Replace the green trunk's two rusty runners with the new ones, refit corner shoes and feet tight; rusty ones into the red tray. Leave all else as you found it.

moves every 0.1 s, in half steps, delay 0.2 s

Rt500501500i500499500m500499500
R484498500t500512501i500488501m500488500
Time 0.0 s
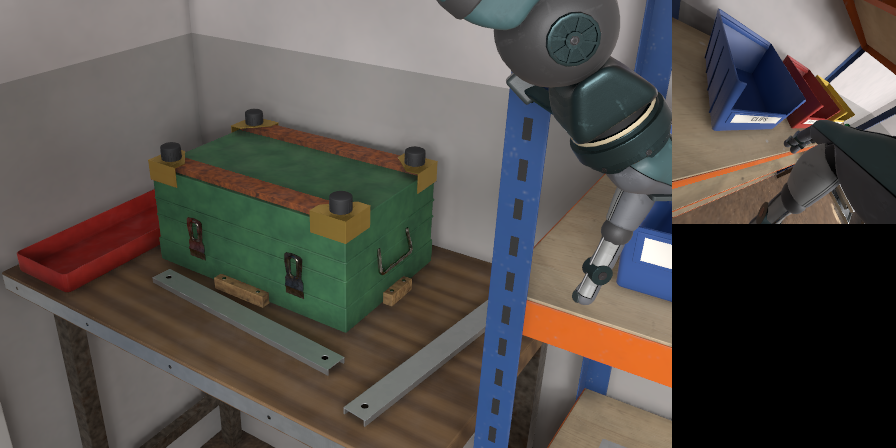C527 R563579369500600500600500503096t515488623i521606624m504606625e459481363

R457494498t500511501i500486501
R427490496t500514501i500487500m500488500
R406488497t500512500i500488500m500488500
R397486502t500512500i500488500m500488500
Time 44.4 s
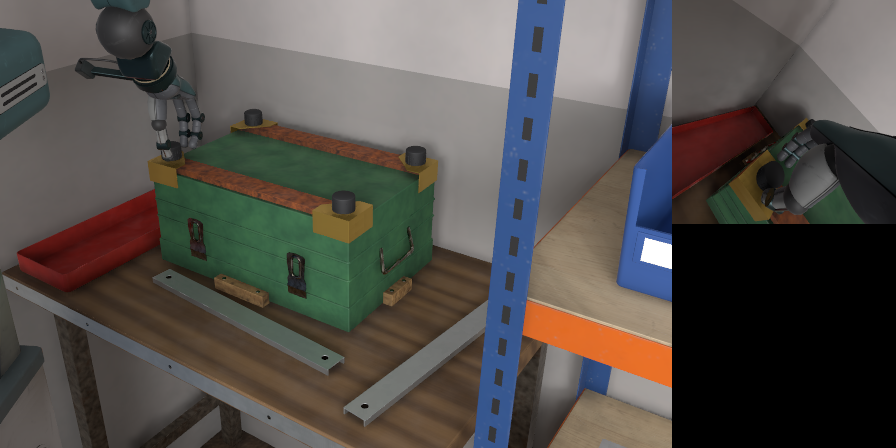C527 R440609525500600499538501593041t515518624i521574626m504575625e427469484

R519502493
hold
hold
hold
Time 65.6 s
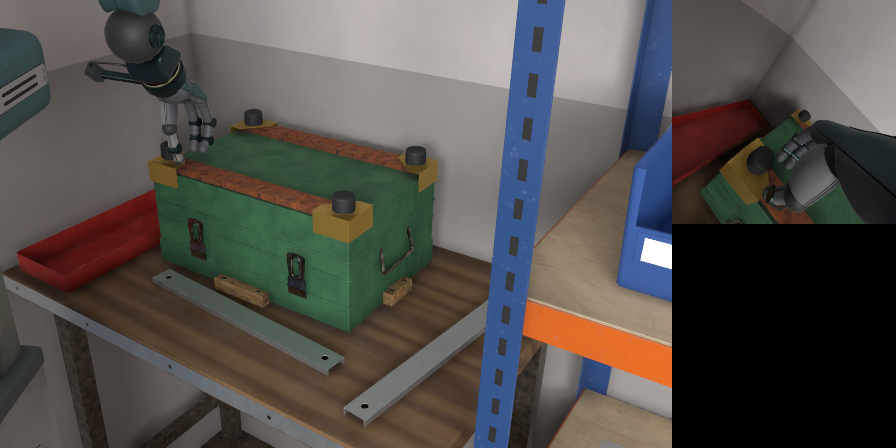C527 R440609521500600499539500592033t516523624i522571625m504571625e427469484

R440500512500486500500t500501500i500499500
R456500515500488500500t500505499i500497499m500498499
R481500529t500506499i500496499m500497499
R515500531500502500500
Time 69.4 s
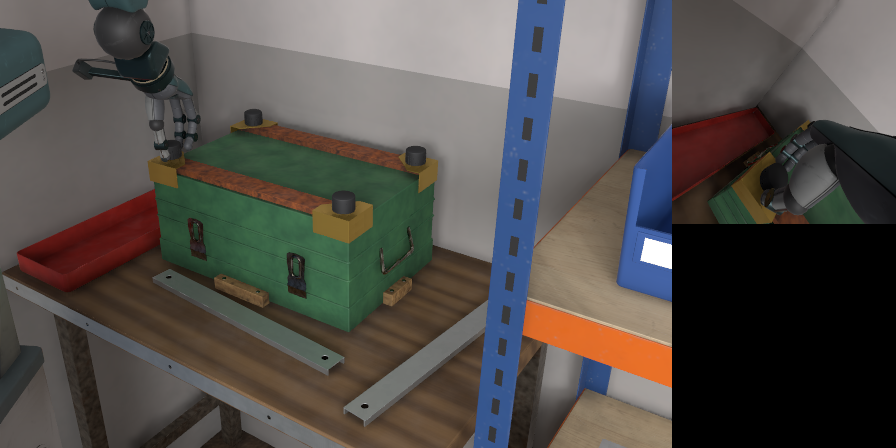C527 R436609526500600499534500594035t515516625i521566625m504567625e425469485

Ri500495500m500495500
Ri500495500m500495500
Ri500495500m500495500
Ri500499500m500495500
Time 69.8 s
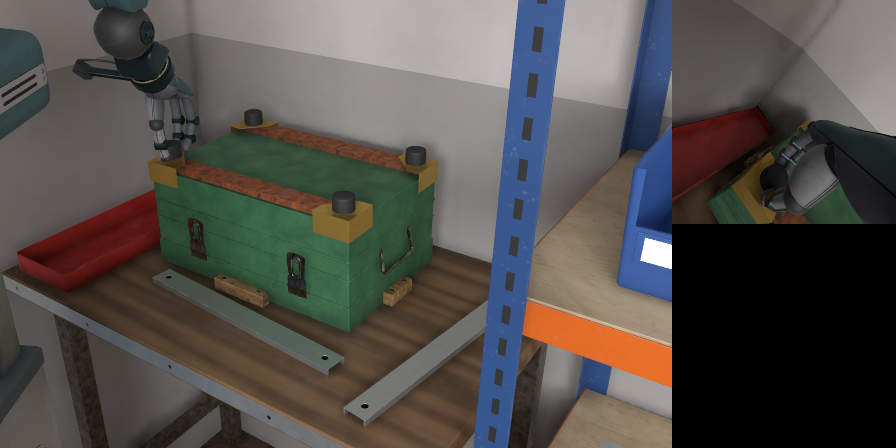C527 R436609526500600499534500594029t515516625i521561626m504560625e425469485

Rm500495500
Rm500495500
hold
Rt500508499i500495499m500499499
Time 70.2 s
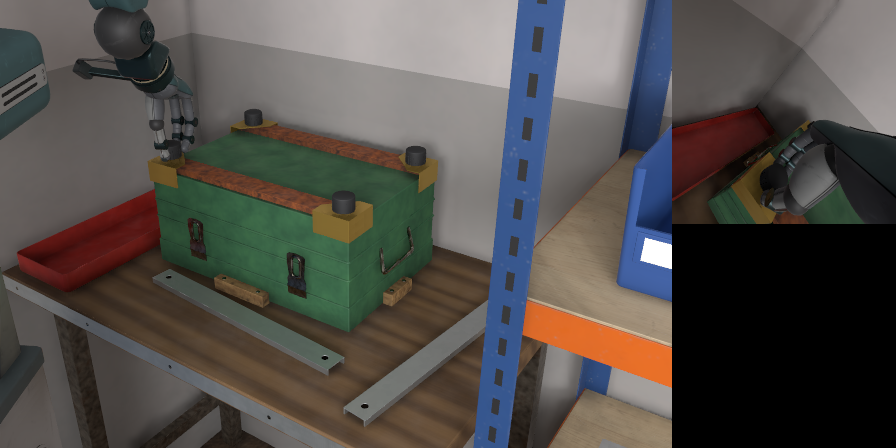C527 R436609526500600499534500594027t515516625i521560626m504555626e425469485

Rt501512498i500493498m500499498
Rt500510499i500495498
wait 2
R500496500
hold
R499494502
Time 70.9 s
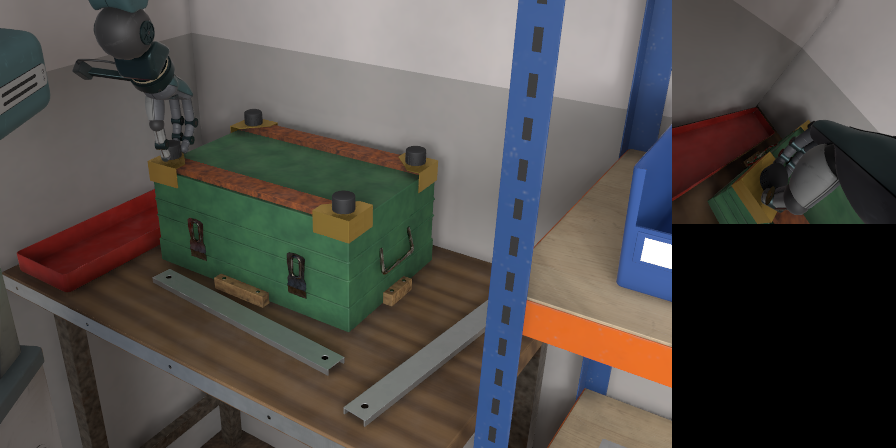C527 R436609526500600499534501594025t515518625i521560625m504555625e425469485

R499490502t501509499i499493498m500498499
Rt501510499
Ri499492498m500497499
hold
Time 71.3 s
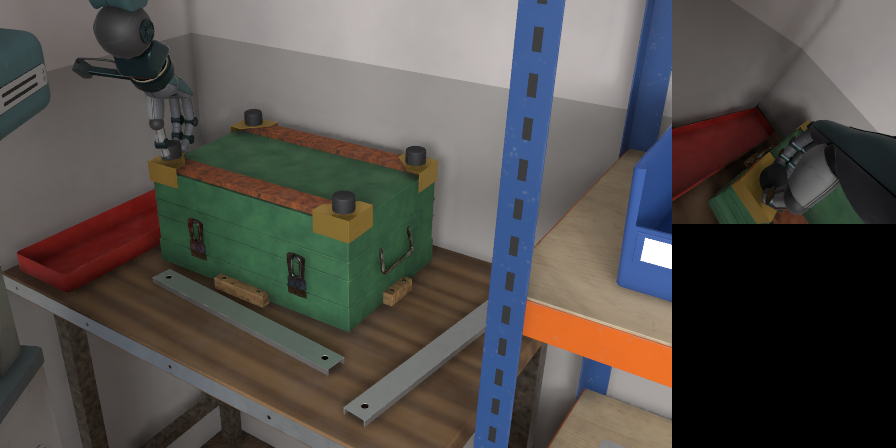C527 R436608526500600499534501594025t515518625i521560626m504555625e425469485

hold
R500500500
R500504500t500508498i500495498m500499499
R500504500t500503500i500498500m500499500
Rt500499500i500501500m500502500
Rt500497500i500504500m500504500
